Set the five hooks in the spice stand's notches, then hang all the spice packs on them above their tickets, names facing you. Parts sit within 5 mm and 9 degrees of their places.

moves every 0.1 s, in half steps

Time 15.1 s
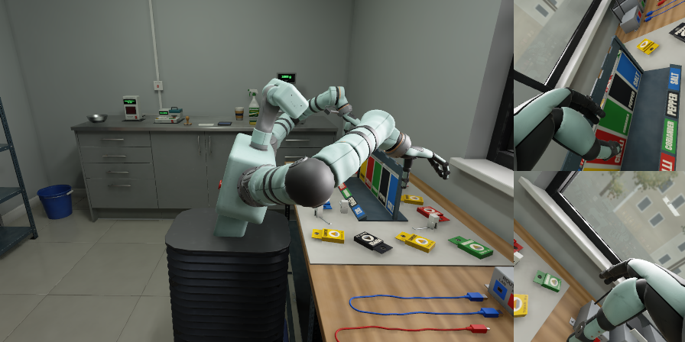C519 R610573432532595500595468498081t513490603i518589604m503590605e524552381 L602576558502600502423500563039t513487605i518435606m503435605e544561628

R510542412500500487500 L469516428499536502500
R509534426499500489500 L472518431499536502500
R505524448499500492500 L474522432499536502500
R502512468 L474530435499536502500
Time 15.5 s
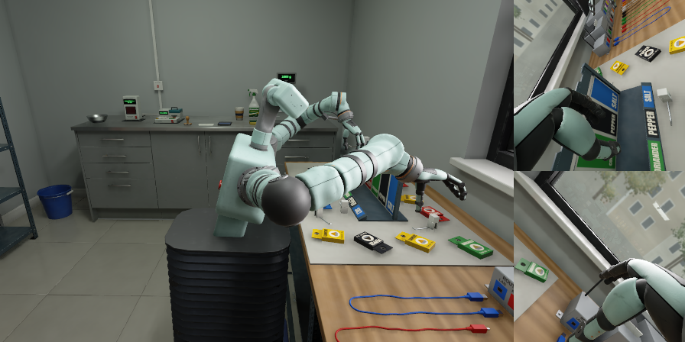C519 R612581418539592499592461498081t513490603i518589604m503590605e513559377 L596581542501600501443500582039t513487605i518435606m503435605e553564623

L475540441499536502500
L477550445499536502500
R498498503 L477556447497536500500
L479558449497536500500
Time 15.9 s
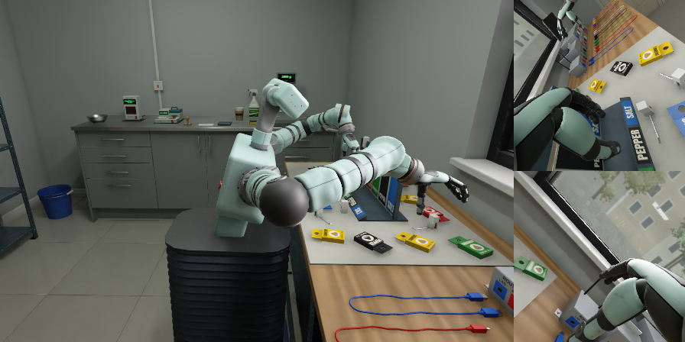C519 R612581417539592499592461498081t513490603i518589604m503590605e512560376 L592593530501600500467500594039t513487605i518435606m503435605e561571618

L479560449500536500500
L477556447500536500500
L477552445499536502500
L477548447499532502500
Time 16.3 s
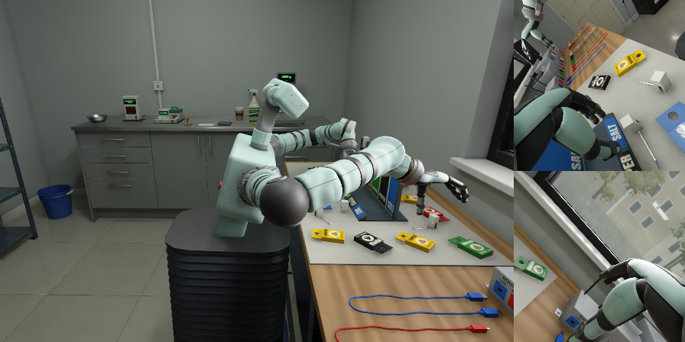C519 R612581417539592499592461498081t513490603i518589604m503590605e512560376 L588604519500600500491500600039t513487605i518435606m503435605e570582610

L480544454498528499500
L486538466498520499500
L492528481500512500500
L493516492
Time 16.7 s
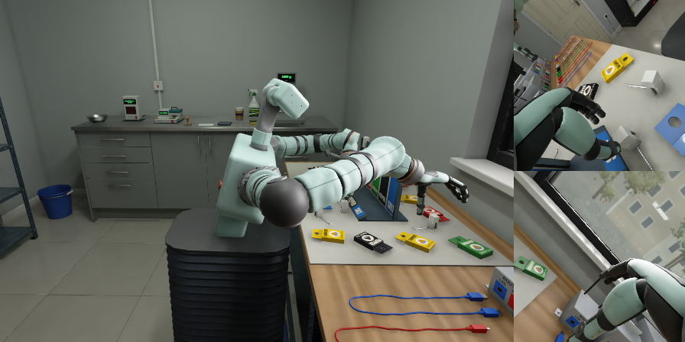C519 R612581417539592499592461498081t513490603i518589604m503590605e512560376 L585613511500600500507500600039t513487605i518435606m503435605e574589603

hold
L496498502498500499500
hold
hold
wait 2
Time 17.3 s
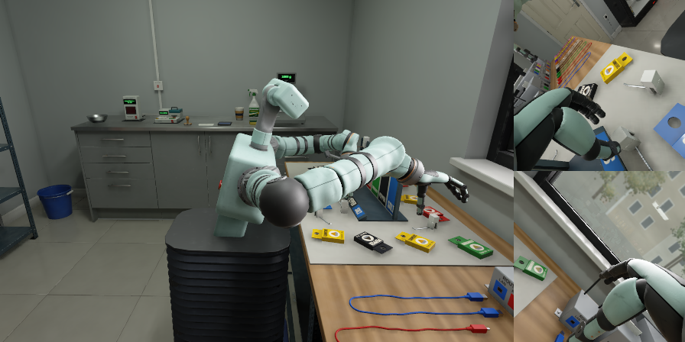C519 R612581417539592499592461498081t513490603i518589604m503590605e512560376 L584614511500600500507500600039t513487605i518435606m503435605e574590603

R498492503 L499498504
hold
hold
hold
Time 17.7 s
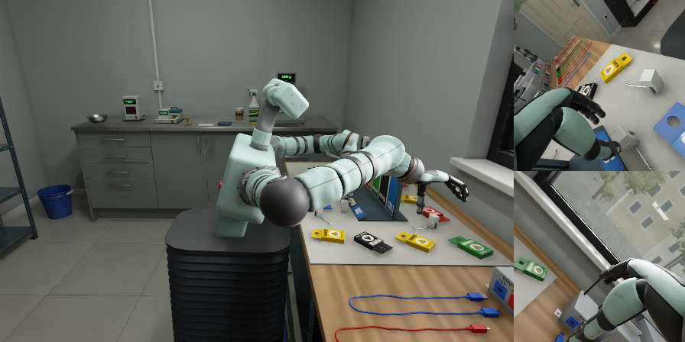C519 R612581417539592499592461498081t513490603i518589604m503590605e512560376 L585614511500600500507500600039t513487605i518435606m503435605e574590603

L498506503
L498514503
L498522503
L498530503t500496500i500503500m500503500
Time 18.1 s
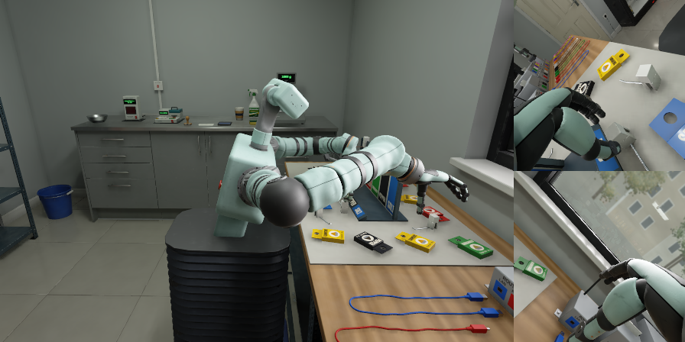C519 R612581417539592499592461498081t513490603i518589604m503590605e512560376 L585618511500600500507500600039t513487605i518435606m503435605e574592603

L496530502t500494500i500506500m500505500
L497526500502500501500m500505500
L497518500t500495500i500506500m500505500
L499510502500500500500t500495500i500506500m500505500
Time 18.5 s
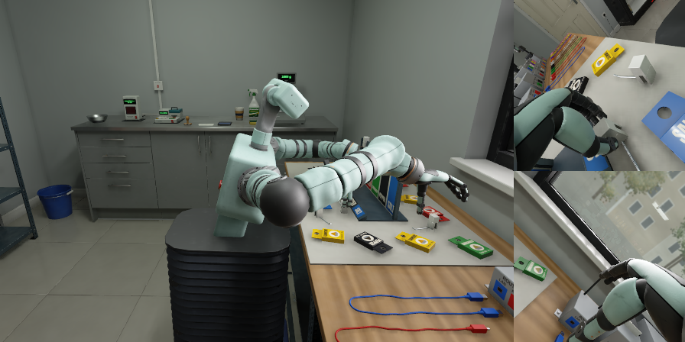C519 R612581417539592499592461498081t513490603i518589604m503590605e512560376 L584624511500600500507500600026t513480605i518442606m503441605e573596604

Li500506500m500505500
Lt500495500i500506500m500505500
Lt500495500i500506500m500505500
Lt499500500i500503500m500505500
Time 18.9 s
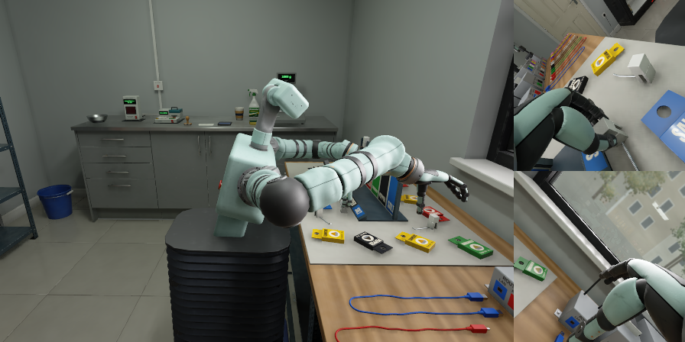C519 R612581417539592499592461498081t513490603i518589604m503590605e512560376 L584624511500600500507500600018t513477605i518447606m503447606e573596604

Lt500498499i500503499m500501500
Lt500490497i499507498m500502499
Lt501482494i499510496m500503498
Lt502478493i499513495m500505497
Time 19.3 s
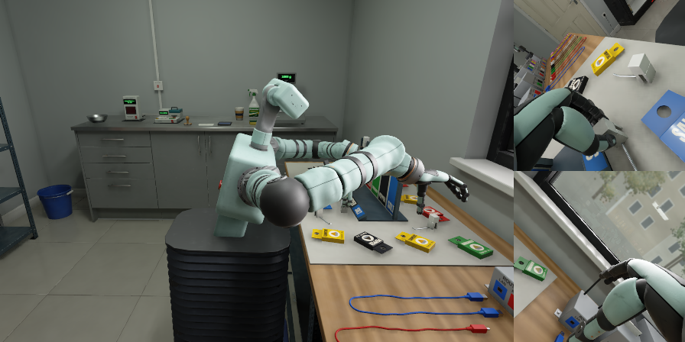C519 R612581417539592499592461498081t513490603i518589604m503590605e512560376 L584625511500600500507500600016t512476604i517448606m503447605e573596604

L496496502m500506497
L496488502
L499476502m501506498
L503464502500496500500
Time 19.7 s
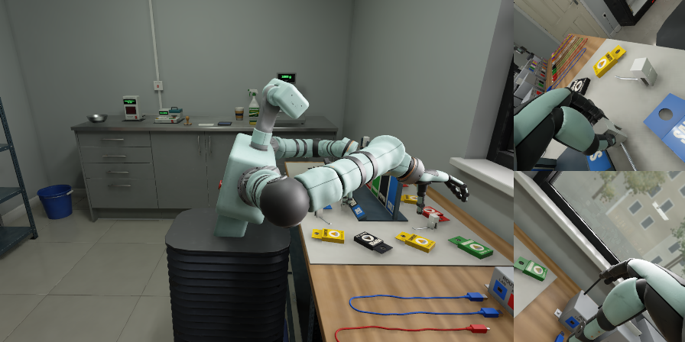C519 R612581417539592499592461498081t513490603i518589604m503590605e512560376 L585621512500600500507500600015t512475604i517448606m503447605e573595604

L509454504503490500500
L517448508507482498500
L524446511510476497500
L520444513508470499500
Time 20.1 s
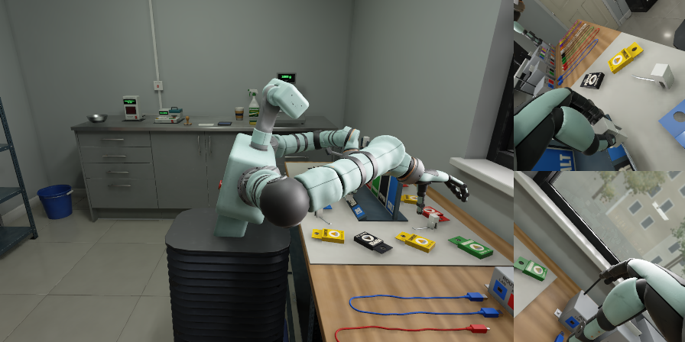C519 R612581417539592499592461498081t513490603i518589604m503590605e512560376 L589611513500600506492494600015t512475604i518448606m504447605e574585603

L515442514508466499500
L508442516508466496500
L499440517507464498500
L494440518506464499500
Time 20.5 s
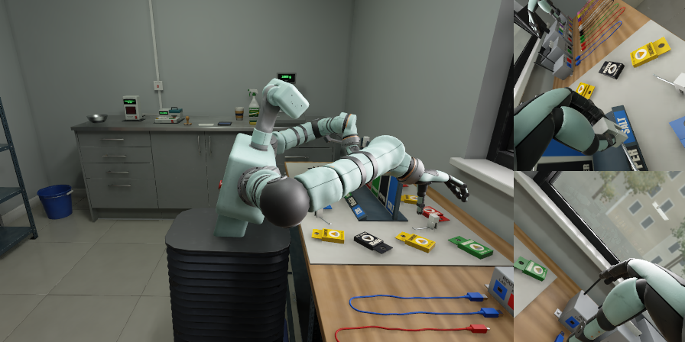C519 R612581417539592499592461498081t513490603i518589604m503590605e512560376 L590598517499599511465489593015t512475604i518448606m504447605e573571604

L494442518504464498500
L498444516502464497500
L505446516501464498500
L514448518501464498500
